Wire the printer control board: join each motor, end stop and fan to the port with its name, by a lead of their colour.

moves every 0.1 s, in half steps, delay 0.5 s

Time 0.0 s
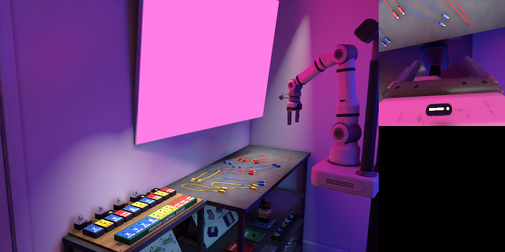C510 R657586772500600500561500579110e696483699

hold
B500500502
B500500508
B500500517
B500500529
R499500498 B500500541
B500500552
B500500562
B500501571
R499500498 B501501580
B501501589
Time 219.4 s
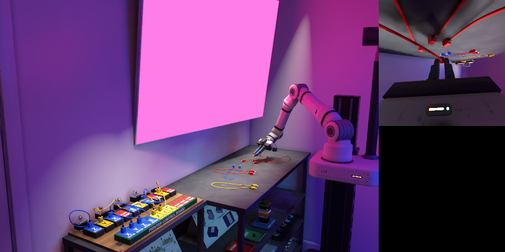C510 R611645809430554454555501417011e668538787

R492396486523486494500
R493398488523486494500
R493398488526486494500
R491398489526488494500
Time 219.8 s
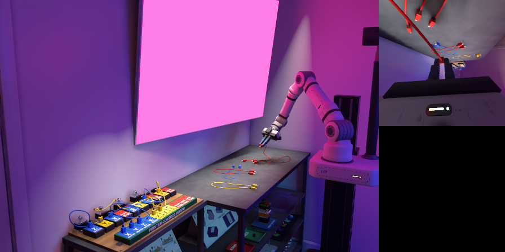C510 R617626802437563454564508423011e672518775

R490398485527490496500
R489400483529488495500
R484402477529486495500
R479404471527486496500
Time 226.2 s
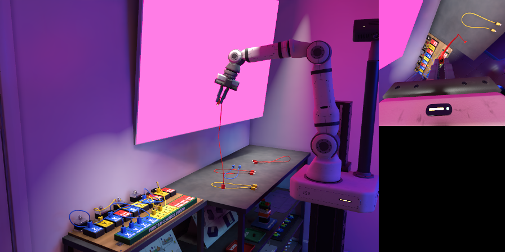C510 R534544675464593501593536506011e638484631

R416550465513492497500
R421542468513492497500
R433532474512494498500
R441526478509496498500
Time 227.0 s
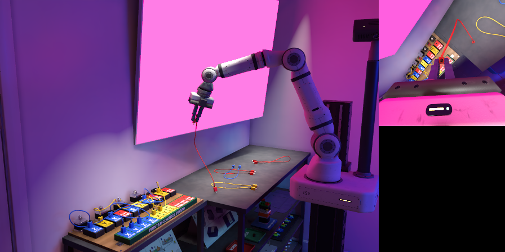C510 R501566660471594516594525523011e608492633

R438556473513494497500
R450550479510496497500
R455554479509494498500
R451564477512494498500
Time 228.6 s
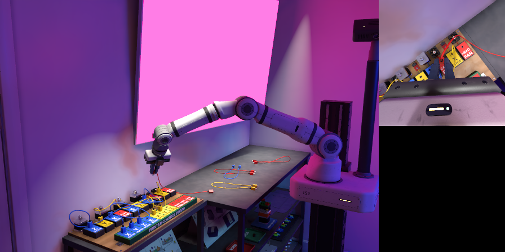C510 R455625641476586545589501546011e558542619

R500498500
hold
R500502500
R501512502
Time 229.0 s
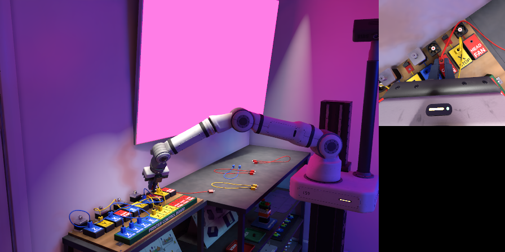C510 R454642640476585547588500547011e554555618

R501522502
R500522500
R500514500
R500510500
R500512500
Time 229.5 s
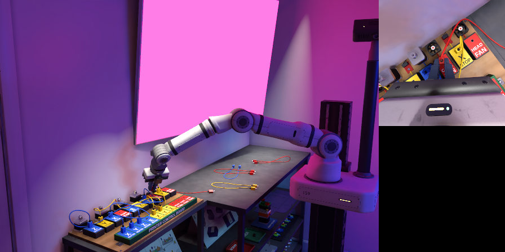C510 R454643640476585547588500547011e554556618

R500514500
R500518500
R500524500
R500528500
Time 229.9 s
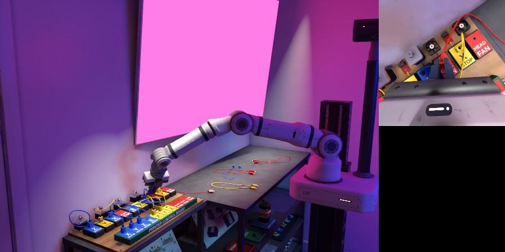C510 R454647640476585547588500547011e553558618

R500530500
R500532500
hold
hold
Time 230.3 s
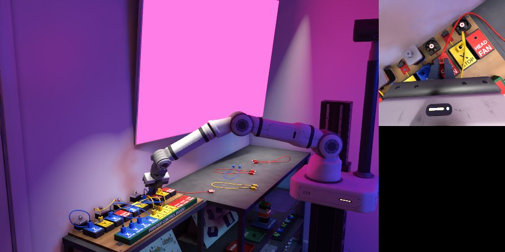C510 R454648640475584547588500547011e553559618

hold
hold
R500512500
R500500500
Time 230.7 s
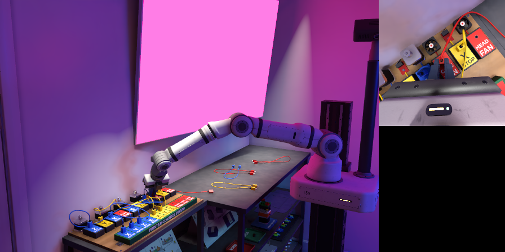C510 R454650640475584548588500547011e552561618

R500498500
hold
hold
hold
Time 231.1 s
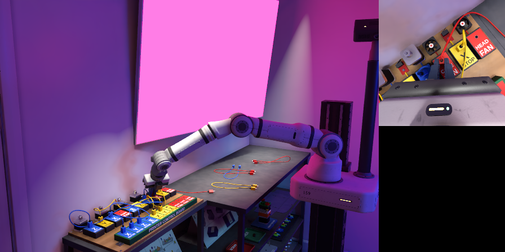C510 R454650640475584548588500547011e552561617

hold
hold
hold
hold
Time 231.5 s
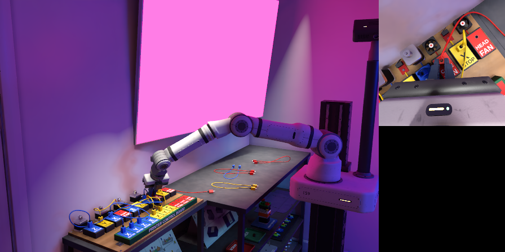C510 R454650640476585547588500547011e552560618

hold
hold
hold
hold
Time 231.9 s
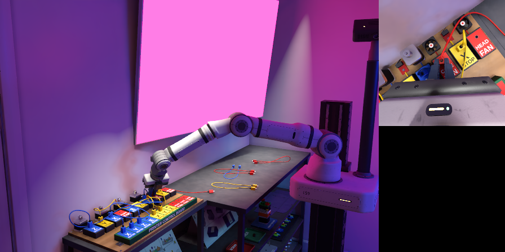C510 R454650640476585547588500547011e552560618

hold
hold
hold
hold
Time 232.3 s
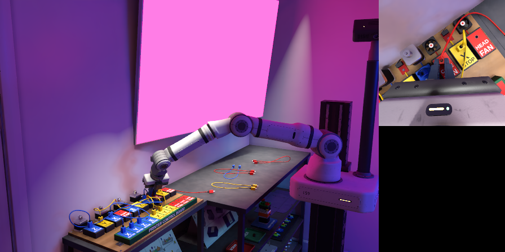C510 R454650640476585547588500547011e552560618

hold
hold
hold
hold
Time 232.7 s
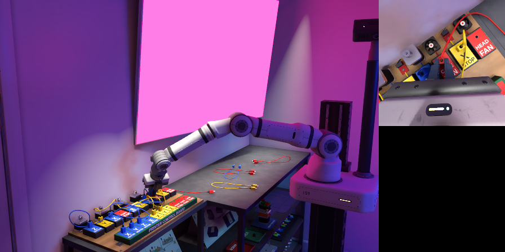C510 R454650640476585547588500547011e552560618

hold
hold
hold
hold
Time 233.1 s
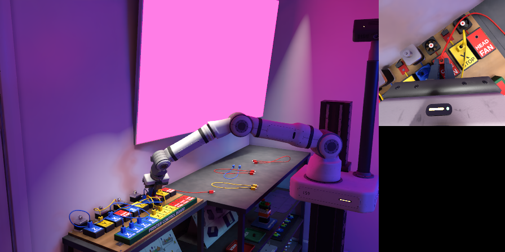C510 R454650640476585547588500547011e552560618

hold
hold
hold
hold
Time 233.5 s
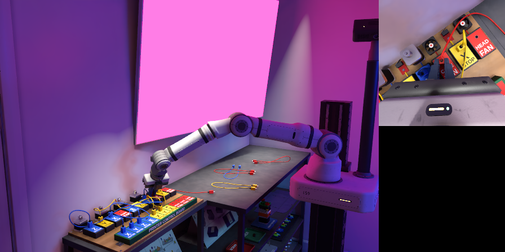C510 R454650640476585547588500547011e552560618

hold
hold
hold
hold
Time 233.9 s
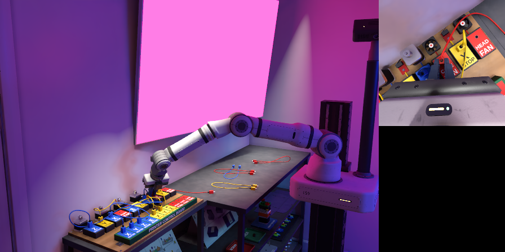C510 R454650640476585547588500547011e552560618

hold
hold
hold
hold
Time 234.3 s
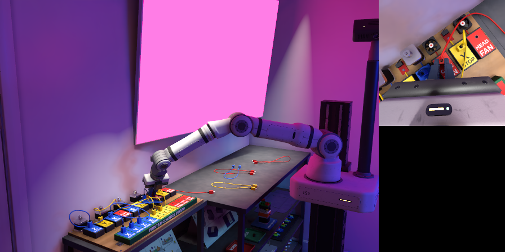C510 R454650640476585547588500547011e552560618

R500498500501498502514
hold
R500498500500500500500
hold
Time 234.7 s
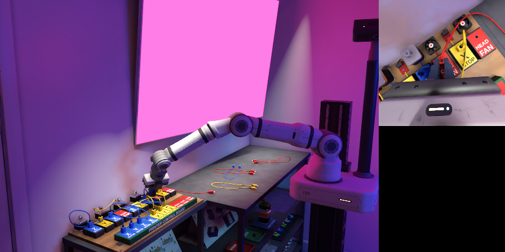C510 R454650640476585547588500547011e552560618

hold
hold
R502474496503492498500
R504444489506484495500
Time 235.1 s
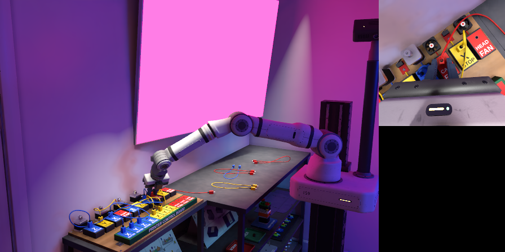C510 R454649640475585547588500547025e553560618

R517416479507478489500
R534408475505478483506
R557414475498480476500
R577426477492484468500
R583436482490484465500
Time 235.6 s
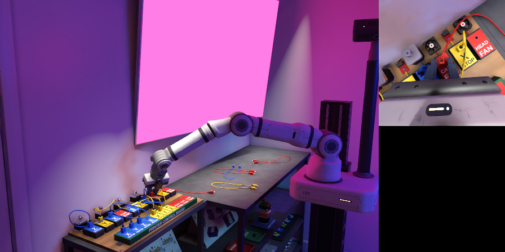C510 R454648640475585547587499549025e553558618

R584444487490484465500
R583450492488482466500
R581456499488482466500
R582464506489480468500
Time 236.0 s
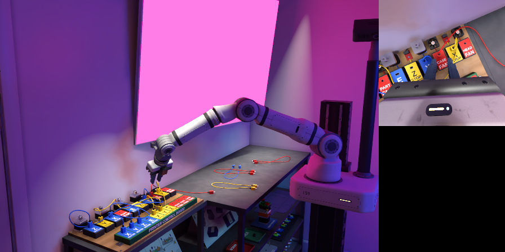C510 R461629635477586545577488562029e559541616

R581470512489478468500
R580474520489478468500
R578480527489480470500
R571490531490482472500
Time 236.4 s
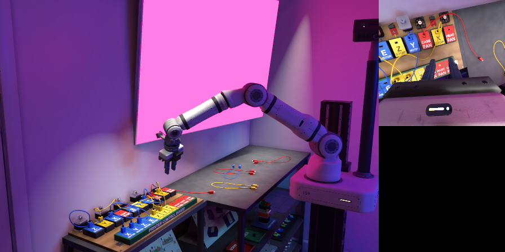C510 R481615631496593536562474574031e569524618

R562496530493482475500
R554498529493484478500
R552500530493484478500
R554506536491482476500
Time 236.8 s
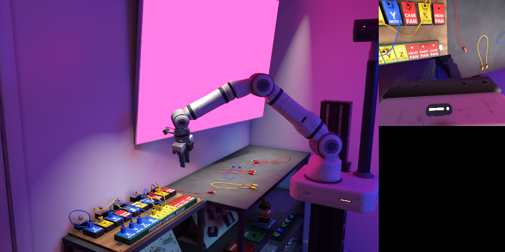C510 R496610634511595530545469584031e575517621

R556512542490480472500
R551518544489478470500
R542524543489478470500
R534532542489478470500
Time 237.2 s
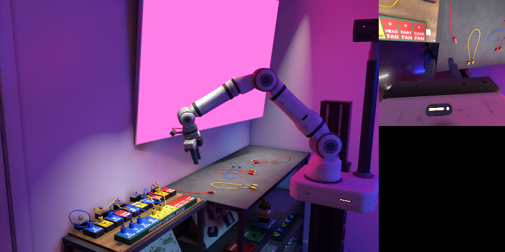C510 R509608640524593526527468591031e579512625

R524538543489478470500
R510548541488480472500
R498558540488478472500
R487568541489476470500
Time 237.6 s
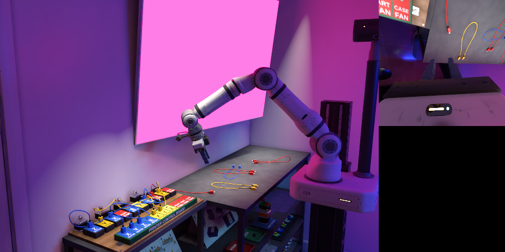C510 R521610648539589524507472596031e579512629

R480574542490478472500
R478584540490478475500
R480590536490480478500
R487578523493488485500
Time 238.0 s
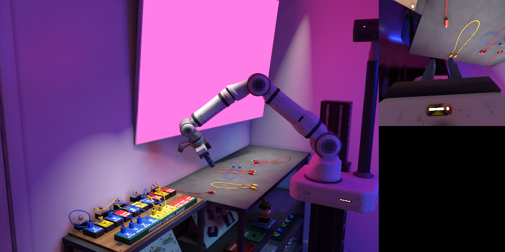C510 R527619657554581523486481597031e573520634

R495560509
R500530503500498500500
hold
hold
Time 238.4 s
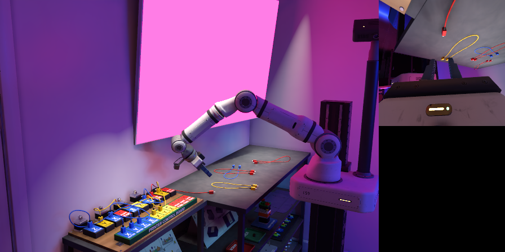C510 R523635666565571527467495594031e560540638

R500500500
hold
R498506501500506500500
R495512504500514497500
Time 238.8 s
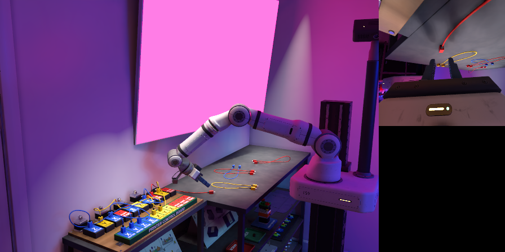C510 R522648669569567528462500592031e555553640

R497520505500520497500
R499524506500524497500
R509520505500524497500
R515518506500522497500
R520516502502516499500
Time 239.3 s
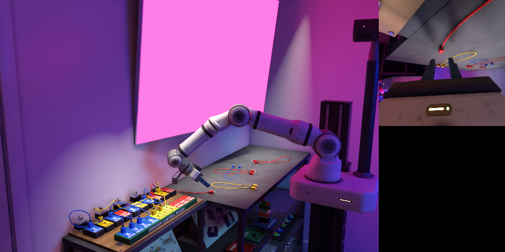C510 R521648669569567527463500593031e555554641

R522520503502508499500
R520518502
R515516503
R507510502
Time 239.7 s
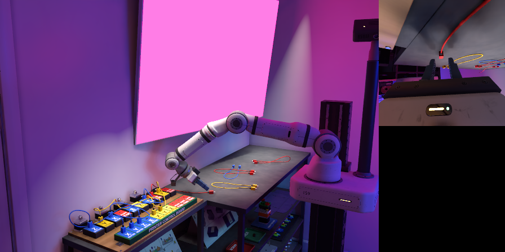C510 R522653671574565516479501598031e554562645

hold
hold
hold
R500500500500500500469
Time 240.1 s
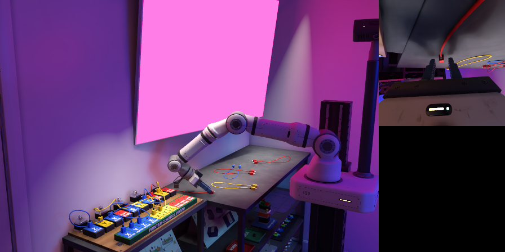C510 R526657671576564510486500599031e554563647

hold
hold
hold
hold
hold
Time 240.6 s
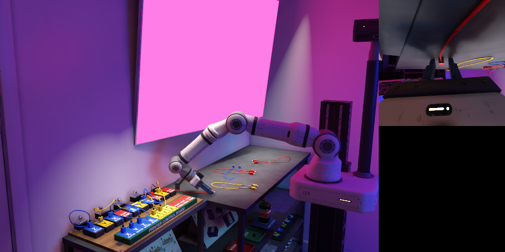C510 R527658671576564511486500599031e554563648

hold
hold
R500472500
R500444500498500501500
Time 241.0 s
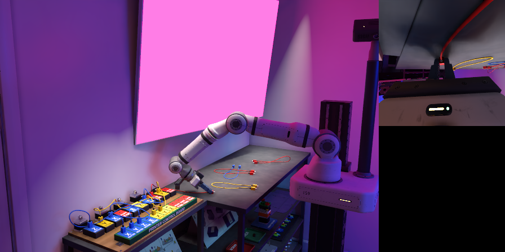C510 R527658671576564511486500599011e554563648

R499426498495496509500
R496426495491492517500
R492438493489488522500
R492452493489488522500
R489456493486488524500
R488452492484486528500
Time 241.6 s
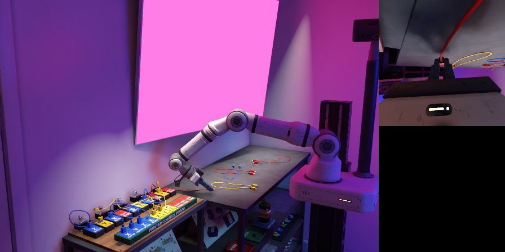C510 R527652671576565510486500599011e555559647

R488450489485484530500
R486454486487484531500
R483456485485484532500
R482458484484486531500
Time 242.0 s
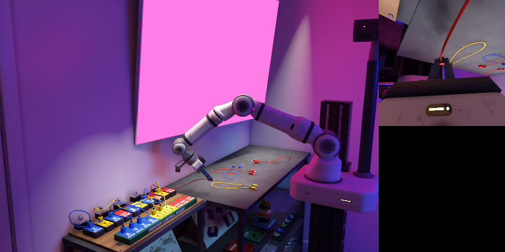C510 R525638670563577510477506597011e563537646

R481460482484486531500
R478466482484484531500
R475468479485482530500
R473472476485484530500
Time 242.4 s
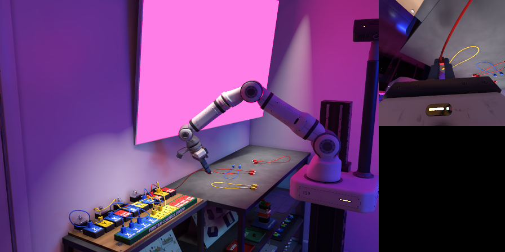C510 R522628667543590507464509593011e573521644

R469478471482484529500
R469482468481484528500
R471488470483486524500
R472494471485488520500
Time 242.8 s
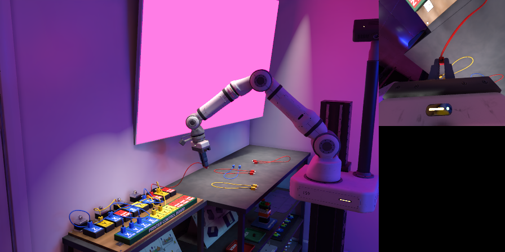C510 R518621664523597501453510587011e581513643

R468500469483486521500
R463504466483486524500
R460506463482484525500
R459510458480482526500
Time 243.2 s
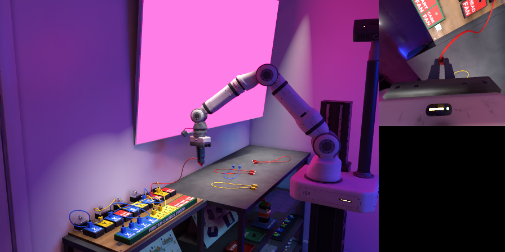C510 R511615657500599489439509579011e587507642

R460518460478482527500
R464524465478484527500
R470536472476484524500
R477550477475484523500
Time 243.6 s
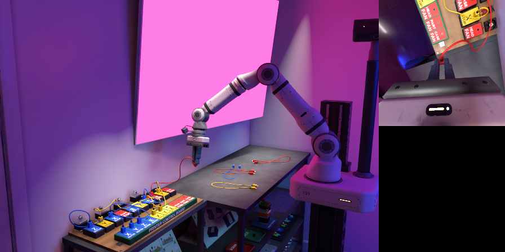C510 R504616650486596477430507571011e586508643

R482574484479486519500
R488588489486492514500
R495580494493496508500
R499560498
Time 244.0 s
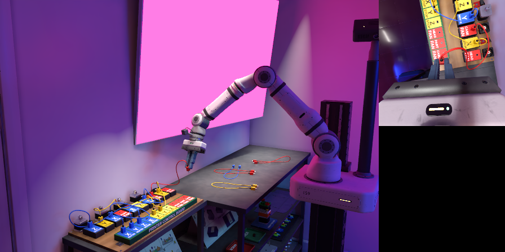C510 R497619643474589462421503562011e583511644

R500530500
R502510499500500500500
hold
hold
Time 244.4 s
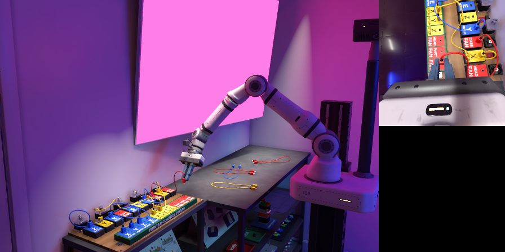C510 R493634639467578446415501553011e574522650

R499512496498500501500
R501524492497500502500
R502522493
R500514497
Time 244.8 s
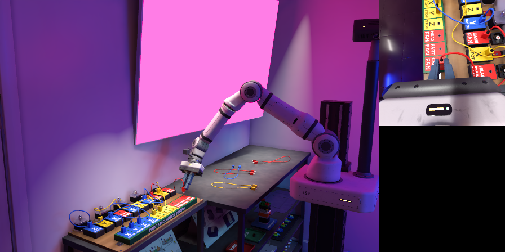C510 R492642639466577446415500553011e571527651

R500510500
R500512500
R500516500
R500522500
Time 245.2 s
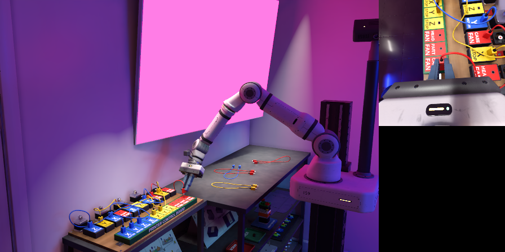C510 R492645638465576445415500553011e570529651

R500526500
R499528498
R499526498
R499526498
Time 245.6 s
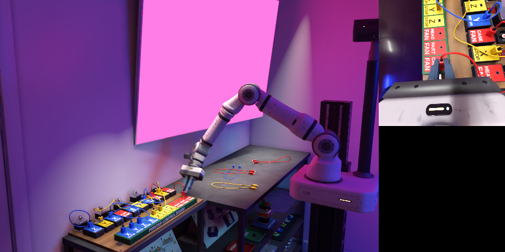C510 R493647638465575444415500553011e569530652

hold
hold
R500512500
R500500500
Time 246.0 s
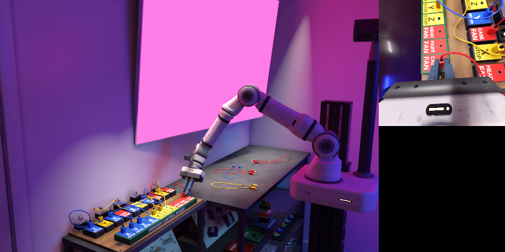C510 R493649638465575444415499553011e568532652

R501498502
hold
hold
R500500500
hold
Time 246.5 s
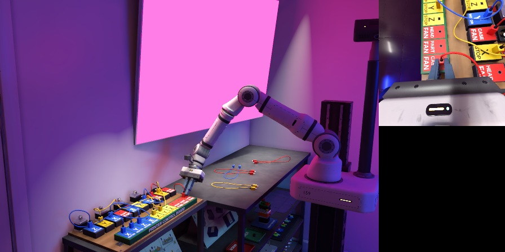C510 R493649638464574444415499553011e568532652

hold
hold
R500500500500500500514
hold
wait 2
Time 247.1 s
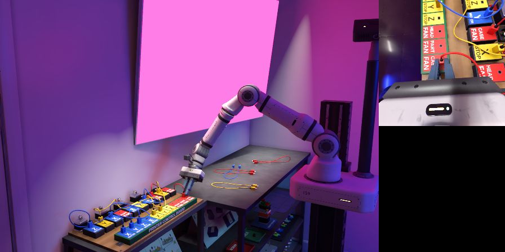C510 R493649638465576445415500553011e568532652

hold
hold
hold
hold
R516480510499504498500
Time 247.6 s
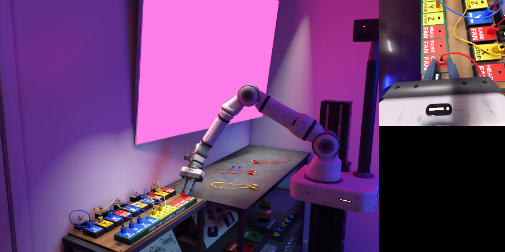C510 R493649638465576445415500553025e568532652

R533462525499508496500
R552448540499512493500
R564448551500514487500
R573470562503514478500
R579494570503514469500
R583508575505514465500
R583510575507514464500
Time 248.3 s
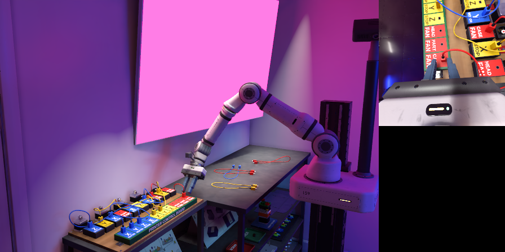C510 R496645640465576445417501555025e571527653

R580510574510514464500
R580512574513514464500
R579512573514514466500
R579510573515514468500
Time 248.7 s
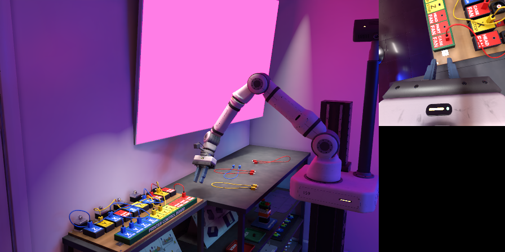C510 R511638653470581450424512564025e581518657

R579510573515514468500
R579510573515514468500
R578512576517514466500
R580512577517512466500
